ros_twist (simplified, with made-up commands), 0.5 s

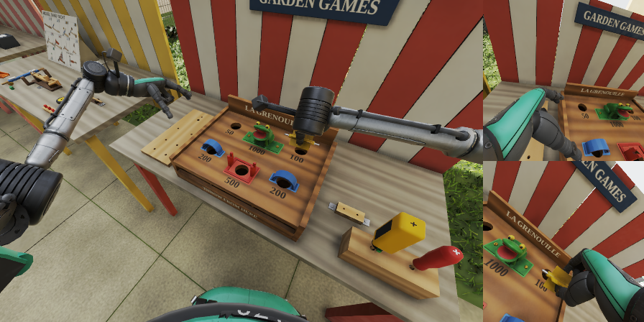R 521 -98 984, 17 -8 -98, 93 -31 19, 5, tips 16 31 123, 16 58 124, 7 45 63, -10 43 56, -22 41 51. L 622 294 993, -12 -74 -66, -98 17 -2, 96, tips 15 13 123, 23 -106 124, 6 -106 126, -10 -40 66, -21 -39 60. Base. Head 8 45. Camera 117 11 1334, 64 10 -76, 14 -99 -1

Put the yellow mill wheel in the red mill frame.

right_twist: {linear: {x: -0.059, y: 0.226, z: -0.005}, angular: {x: -0.03, y: -0.08, z: -0.08}}
right_gripper: {position: 0.000}
right_thumb: {thumb_x: 0.000, thumb_y: 0.000, thumb_z: 0.000}
right_index: {index_x: 0.000, index_y: 0.000, index_z: 0.000}
right_middle: {middle_x: 0.000, middle_y: 0.000, middle_z: 0.000}
right_ring: {ring_x: 0.000, ring_y: 0.000, ring_z: 0.000}
right_little: {little_x: 0.000, little_y: 0.000, little_z: 0.000}
left_twist: {linear: {x: 0.000, y: 0.000, z: 0.000}, angular: {x: 0.00, y: 0.00, z: 0.00}}
left_gripper: {position: 0.096}
left_thumb: {thumb_x: 0.000, thumb_y: 0.000, thumb_z: 0.000}
left_index: {index_x: 0.000, index_y: 0.000, index_z: 0.000}
left_middle: {middle_x: 0.000, middle_y: 0.000, middle_z: 0.000}
left_ring: {ring_x: 0.000, ring_y: 0.000, ring_z: 0.000}
left_little: {little_x: 0.000, little_y: 0.000, little_z: 0.000}
cmd_vel: {linear: {x: 0.000, y: 0.000}, angular: {z: 0.000}}
head: {pan: 0.00, tilt: 0.00}
